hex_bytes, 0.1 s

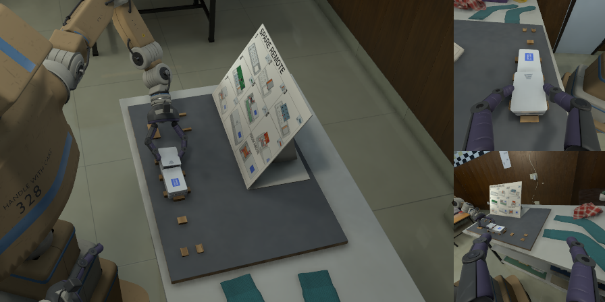R -160 945 542, 66 31 68, 65 21 -73, 126, tips 0 -74 146, 0 74 147. L -105 1148 1062, 18 57 -80, -95 -10 -29, 47, tips 0 31 146, 0 -33 146. Base. Camera 2006, 4 73 69, 100 -5 0

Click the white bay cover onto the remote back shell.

8008008008008008000008008008008008008007F4804809800800800BE9800800800800800800800800800
